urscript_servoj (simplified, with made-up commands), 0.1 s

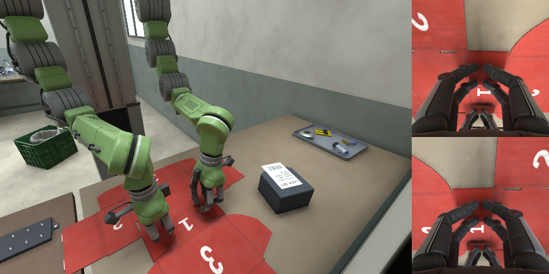R joints -12 18 23 53 149 113 -24, 570 -67 32, 0 12 -99, -100 2 0, 5, tips 18 -10 147, 18 10 147, -18 13 148, -18 -11 147. L joints -10 17 27 50 150 112 -27, 572 80 32, 0 -11 -99, 100 -2 0, 5, tips 18 11 147, 18 -10 147, -18 -12 148, -18 12 147. Torso joints 825. Base. Camera 886 -161 488, -69 53 -50, 61 80 1
right: servoj([-0.2057, 0.3183, 0.3986, 0.9225, 2.6077, 1.9706, -0.4154])
right: rq_move(245)
right: set_thumb([0.018, -0.010, 0.147])
right: set_index([0.018, 0.010, 0.147])
right: set_middle([-0.018, 0.013, 0.148])
right: set_ring([-0.018, -0.011, 0.147])
left: servoj([-0.1796, 0.2947, 0.4626, 0.8699, 2.6131, 1.9606, -0.4791])
left: rq_move(245)
left: set_thumb([0.018, 0.011, 0.147])
left: set_index([0.018, -0.010, 0.147])
left: set_middle([-0.018, -0.012, 0.148])
left: set_ring([-0.018, 0.012, 0.147])
set_torso([0.825])
set_base([0.000, 0.000, 0.0000])

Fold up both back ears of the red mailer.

right: servoj([-0.2073, 0.3387, 0.3623, 0.9021, 2.6450, 1.9132, -0.3880])
right: rq_move(246)
right: set_thumb([0.018, -0.011, 0.147])
right: set_index([0.018, 0.011, 0.146])
right: set_middle([-0.018, 0.012, 0.148])
right: set_ring([-0.018, -0.010, 0.147])
left: servoj([-0.1797, 0.3163, 0.4252, 0.8495, 2.6482, 1.9079, -0.4562])
left: rq_move(244)
left: set_thumb([0.018, 0.011, 0.146])
left: set_middle([-0.018, -0.011, 0.148])
left: set_ring([-0.018, 0.011, 0.147])
set_base([0.000, 0.000, -0.0002])
